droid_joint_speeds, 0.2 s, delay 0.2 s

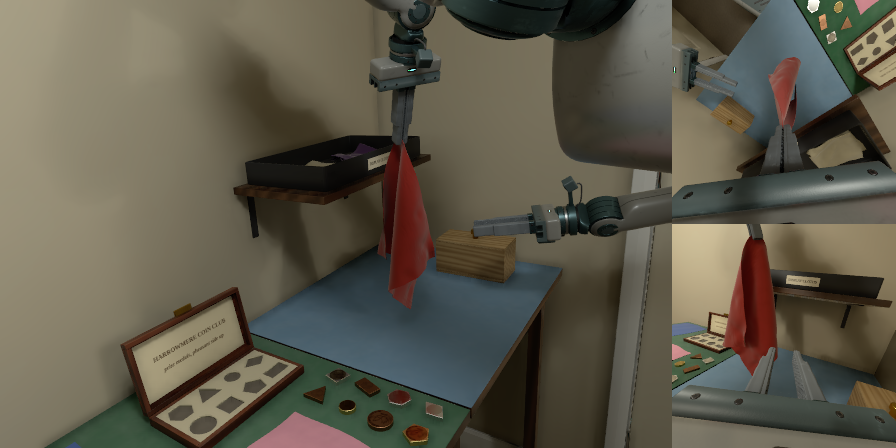R joints -2 47 -37 107 1 9 34, 534 -179 221, 71 69 -12, 69 -72 -1, 32. L joints 118 16 -121 118 81 -55 -84, 576 5 451, 35 -12 -93, 15 99 -7, 2. Torso joints 935. Base. Camera -258 605 589, 85 -44 -30, -48 -87 -8

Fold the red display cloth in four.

[0.44, 0.06, -0.50, -0.30, -0.13, 0.48, 0.19, 0.75, 0.00, 0.00, 0.00, 0.00, 0.00, 0.00, 0.00, 1.00, 0.000, 0.000, 0.000, 0.00]
